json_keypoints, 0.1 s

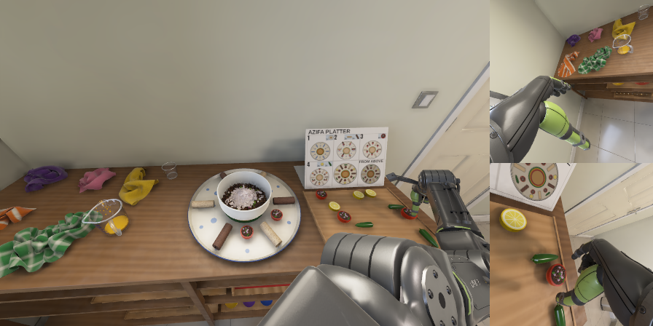R -33 -851 76, -27 -3 -96, 15 -99 -1, 50, tips 15 2 124, 15 92 126, 7 44 74, -10 40 66, -21 39 59. L 289 438 469, 0 0 -100, -100 0 0, 96, tips 15 12 123, 21 -106 124, 4 -106 125, -13 -107 122, -28 -104 102. Base. Head -40 37. Camera 84 -57 615, 61 -51 -60, -64 -77 0
{"right": {"points": [-0.9, -847.3, 191.2, -38.0, -816.6, 75.7, -27.6, -886.2, 75.4], "thumb": [14.7, 2.3, 124.4], "index": [14.8, 91.6, 125.7], "middle": [6.6, 43.8, 74.5], "ring": [-9.7, 40.0, 65.9], "little": [-21.4, 39.0, 59.2]}, "left": {"points": [289.1, 438.1, 589.1, 231.2, 438.1, 469.0, 347.2, 438.1, 469.2], "thumb": [15.0, 12.0, 123.1], "index": [21.1, -105.7, 124.2], "middle": [4.0, -106.2, 125.3], "ring": [-12.6, -106.9, 121.5], "little": [-28.1, -104.4, 102.2]}, "base": [0.0, 0.0, 0.000], "head": [-0.697, 0.649]}

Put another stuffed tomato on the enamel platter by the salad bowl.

{"right": {"points": [-2.0, -848.6, 181.7, -40.0, -818.3, 66.5, -29.9, -888.0, 66.3], "thumb": [14.7, 1.7, 124.2], "index": [14.8, 91.8, 125.7], "middle": [6.7, 43.8, 73.7], "ring": [-9.7, 40.1, 65.7], "little": [-21.3, 39.1, 59.2]}, "left": {"points": [289.3, 438.2, 589.0, 231.3, 438.1, 469.0, 347.3, 438.1, 469.1]}, "base": [-0.1, 0.0, 0.000]}
